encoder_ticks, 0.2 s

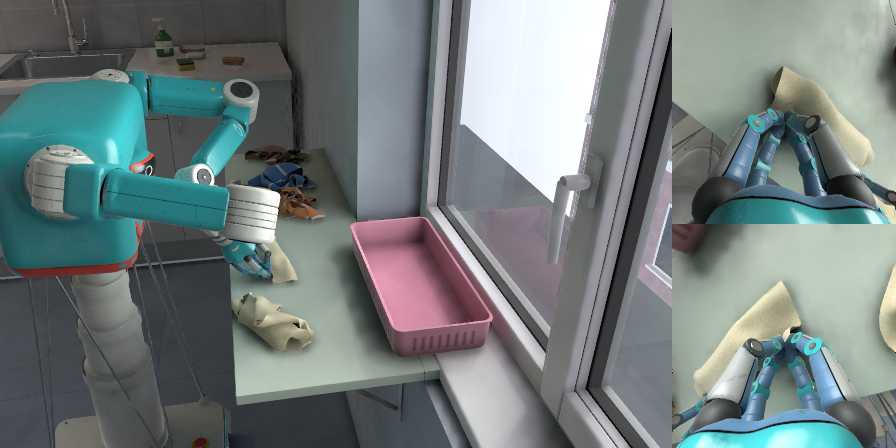R joints 81 35 -100 130 33 -83 -66, 379 -88 21, 56 8 -83, -82 -13 -56, 0, tips 0 -7 124, 9 0 125, 0 6 124, -4 0 122. L joints 85 23 -100 125 -137 94 134, 355 68 20, 54 8 -84, 83 12 55, 0, tips 0 8 125, 8 0 124, 0 -6 124, -7 0 124. Torso joints 385. Base. Camera 335 -1285 768, 15 87 -47, 98 -18 -1
2971,2450,905,3522,2419,1103,1296,0,0,-7,124,9,0,125,0,6,124,-4,0,122,3011,2314,909,3469,494,3115,3577,0,0,8,125,8,0,124,0,-6,124,-7,0,124,385,0,0,2048

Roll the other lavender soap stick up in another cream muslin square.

2971,2453,904,3527,2422,1100,1297,0,0,-6,120,2,0,118,0,3,118,-3,0,118,3010,2315,908,3474,495,3120,3581,0,0,6,120,3,0,118,0,-2,118,-2,0,118,385,0,0,2048
